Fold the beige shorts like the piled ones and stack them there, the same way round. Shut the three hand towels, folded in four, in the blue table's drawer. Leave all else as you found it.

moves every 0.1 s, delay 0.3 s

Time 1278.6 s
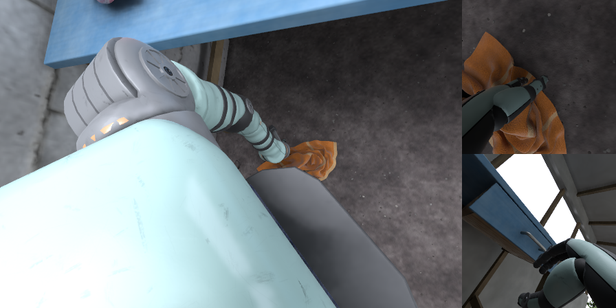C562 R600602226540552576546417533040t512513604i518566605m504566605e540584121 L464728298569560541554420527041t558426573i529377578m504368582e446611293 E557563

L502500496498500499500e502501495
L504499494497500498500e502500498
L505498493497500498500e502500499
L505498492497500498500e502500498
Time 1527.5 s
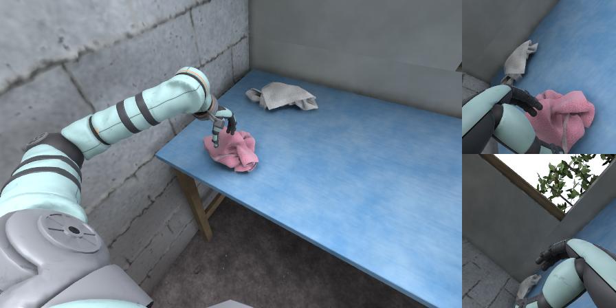C546 R597589274430483569570500571056t513505604i518574605m503573605e616558168 L488605364494599491443490419057t512496605i518425605m503426605e408573325 E534541

L515511498504500498500t500501500m500499500
L515511498504500497500
L514511498503500497500
L510508499
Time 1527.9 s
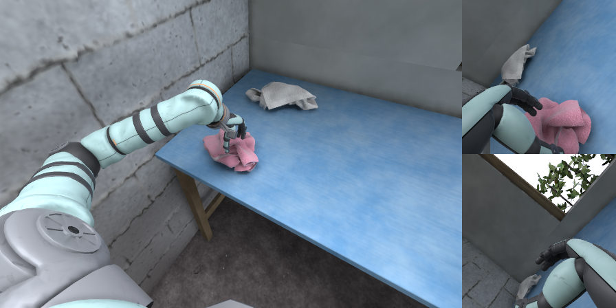C546 R597589274430483569570500571056t513505604i518574605m503573605e616558168 L495610364497600496443495418059t512496605i518425605m503425605e413580324 E534541

L507504499502500499500
L504501499
hold
hold
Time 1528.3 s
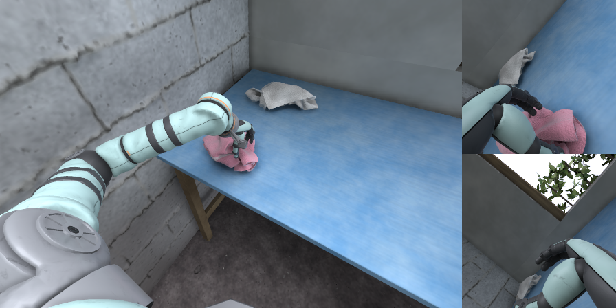C546 R597589274430483569570500571056t513505604i518574605m503573605e616558168 L500614364500600500443500418059t512496605i518425605m503425605e417585324 E534541

hold
L499499499
L498499499
hold
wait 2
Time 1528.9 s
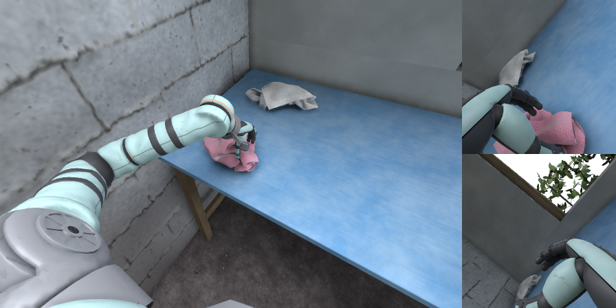C546 R597589274430483569570500571056t513505604i518574605m503573605e616558168 L500615364500600500443500418059t512496605i518425605m503425605e417585324 E534541

L498502498502502498500
L497505497504505496500t500499500i500501500m500501500
L495509496506507495500t500494500i500504500m500502500
L494512496508509493500t500499500i500502500
L495512496509510492500t500494500i500505500m500503500
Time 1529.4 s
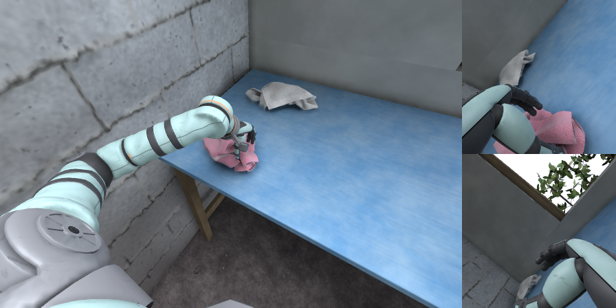C546 R597589274430483569570500571056t513505604i518574605m503573605e616558168 L500615363501600501442502419059t512496605i518425605m503425605e416586323 E534541

L496511496509509493500t501490500i500508500m500505500
L497510498506506495500t500501500i500499500m500501500
L498511499503503497500t500503500i500497500
L500510499
